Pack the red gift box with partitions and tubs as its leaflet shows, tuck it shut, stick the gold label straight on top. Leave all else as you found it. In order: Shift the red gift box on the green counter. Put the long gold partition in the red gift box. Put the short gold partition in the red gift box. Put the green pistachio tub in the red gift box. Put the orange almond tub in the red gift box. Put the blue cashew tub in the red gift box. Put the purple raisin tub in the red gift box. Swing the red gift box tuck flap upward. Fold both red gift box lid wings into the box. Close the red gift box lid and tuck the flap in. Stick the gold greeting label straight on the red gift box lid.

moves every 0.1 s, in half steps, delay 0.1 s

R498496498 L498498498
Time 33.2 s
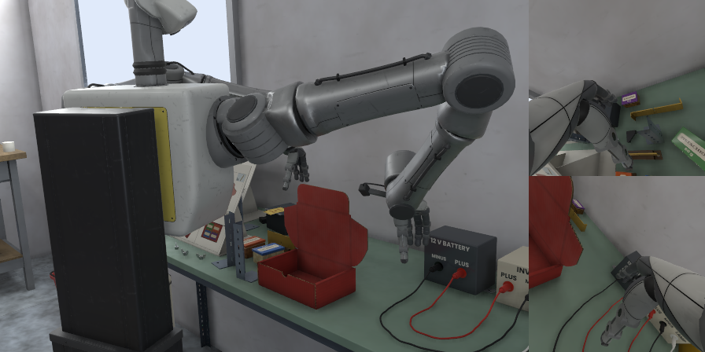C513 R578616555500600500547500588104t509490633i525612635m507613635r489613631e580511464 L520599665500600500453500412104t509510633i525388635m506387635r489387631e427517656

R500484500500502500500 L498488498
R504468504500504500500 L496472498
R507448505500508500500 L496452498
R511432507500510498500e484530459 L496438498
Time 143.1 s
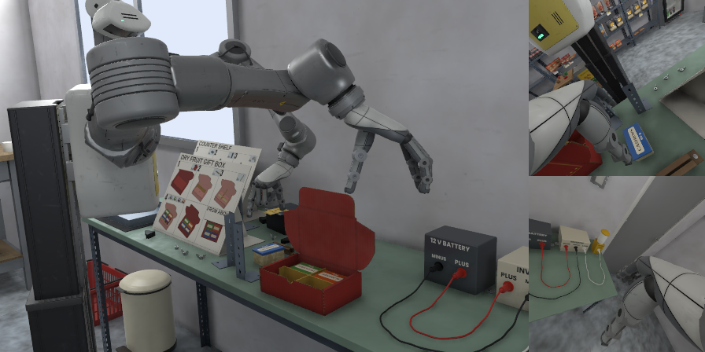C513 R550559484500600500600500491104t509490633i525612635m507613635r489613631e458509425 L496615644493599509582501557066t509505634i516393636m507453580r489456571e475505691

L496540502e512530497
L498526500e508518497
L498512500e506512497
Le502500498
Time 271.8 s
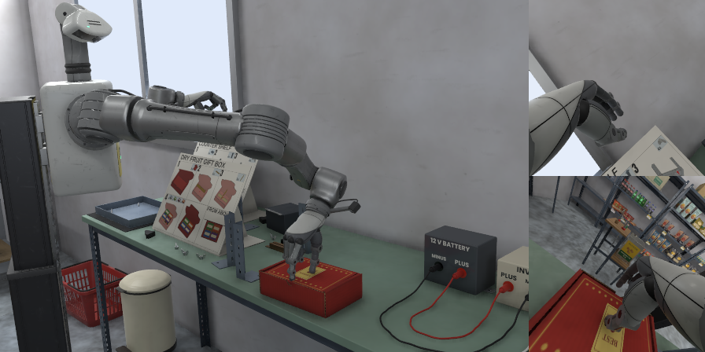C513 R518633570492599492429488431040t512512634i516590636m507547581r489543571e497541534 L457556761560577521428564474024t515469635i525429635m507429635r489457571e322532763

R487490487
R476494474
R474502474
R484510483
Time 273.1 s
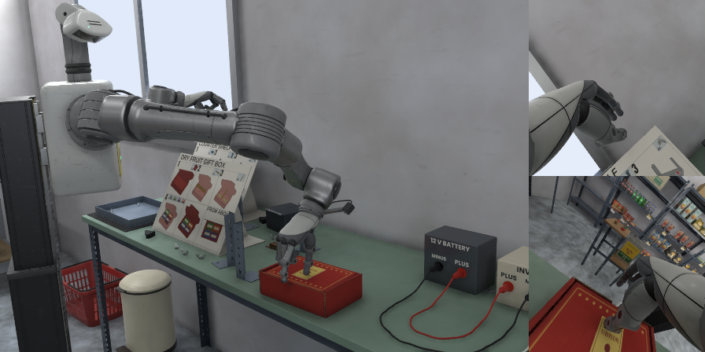C513 R514632565492599492429488431048t511507634i516595636m507547581r489543571e495539528 L457556760560577521428564474024t515469635i525429635m507429635r489457571e322532763

R478432480
R469424469e480448460
R464422461e474442454
R464422461e472444458
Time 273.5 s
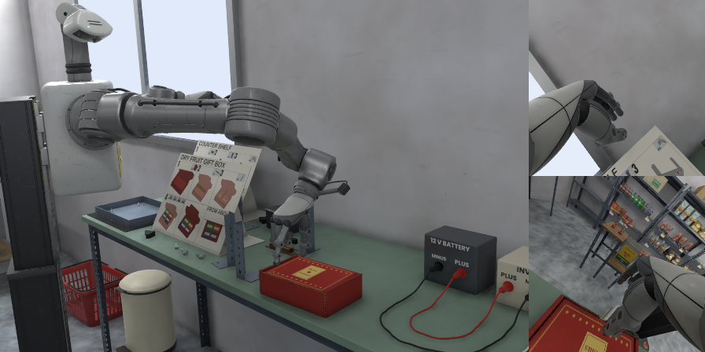C513 R510617562492599492429488430057t510501634i516600636m507547581r489543571e492530521 L457556760560577521428564474024t515469635i525429635m507429635r489457571e322532763

R469432467e472458462
R474444474
R480460480
R487474485
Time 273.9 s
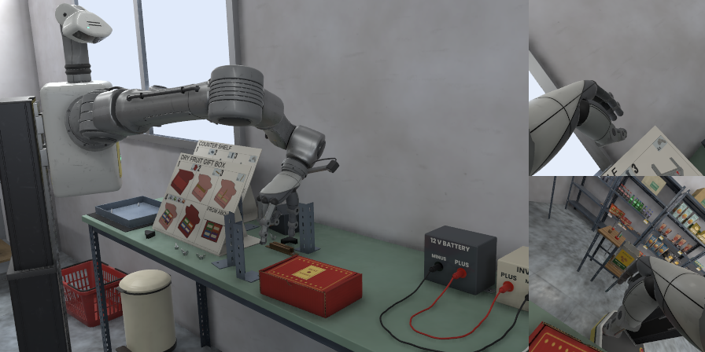C513 R503603555492599492429489430057t510501634i516600636m507547581r489543571e485519512 L457556760560577521428564474024t515469635i525429635m507429635r489457571e322532763

R493486491
R496494496
hold
hold
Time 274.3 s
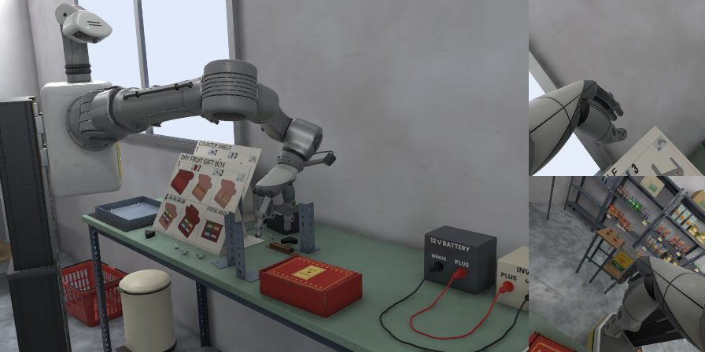C513 R501599553492599492429488431057t510501634i516600636m507547581r489543571e483517510 L457556760560577521428564474024t515469635i525429635m507429635r489457571e322532763

hold
hold
hold
hold
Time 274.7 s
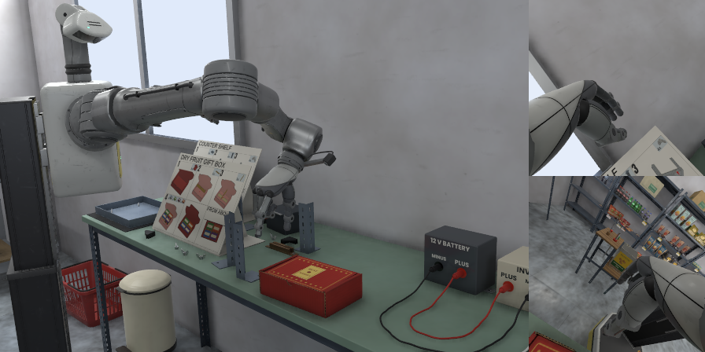C513 R501599553491599491429488431057t510501634i516600636m507547581r489543571e483517510 L457556760560577521428564474024t515469635i525429635m507429635r489457571e322532763

hold
hold
